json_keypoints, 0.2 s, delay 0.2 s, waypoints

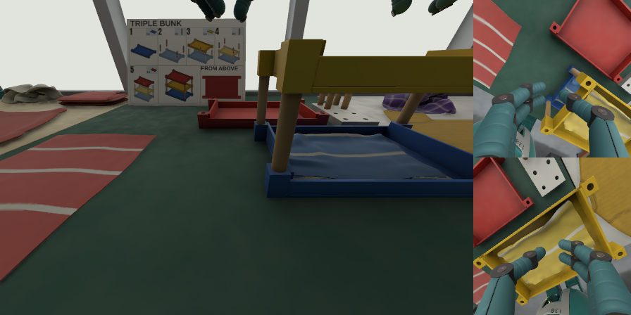R 447 -223 209, 0 0 -100, -50 -86 0, 20, tips 0 -19 145, 12 18 147, -12 18 147. L 449 11 203, 0 0 -100, 53 -85 0, 20, tips 0 19 145, 12 -18 147, -12 -18 147. Base. Head 0 32. Camera 187 0 145, 85 0 -53, 0 -100 0
{"right": {"points": [446.7, -223.3, 328.8, 457.0, -205.7, 208.8, 437.0, -240.0, 208.7], "thumb": [0.0, -18.8, 145.4], "index": [11.5, 18.0, 146.8], "middle": [-11.5, 17.8, 146.5]}, "left": {"points": [448.4, 11.8, 323.1, 459.5, -5.6, 203.2, 438.3, 28.4, 203.0], "thumb": [0.0, 18.8, 145.2], "index": [11.5, -18.5, 146.7], "middle": [-11.5, -18.3, 146.6]}, "base": [0.0, 0.0, 0.000], "head": [0.001, 0.558]}

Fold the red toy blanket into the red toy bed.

{"right": {"points": [454.2, -151.0, 328.7, 468.6, -137.3, 208.7, 439.9, -164.4, 208.6], "thumb": [0.0, -18.9, 145.3], "index": [11.5, 18.1, 146.8], "middle": [-11.5, 18.1, 146.9]}, "left": {"points": [457.2, 60.3, 321.6, 472.1, 47.4, 201.5, 441.5, 74.1, 201.7], "thumb": [0.0, 18.9, 145.2], "index": [11.5, -18.9, 146.3], "middle": [-11.5, -18.9, 146.5]}, "base": [0.0, -0.4, 0.000], "head": [-0.006, 0.555]}
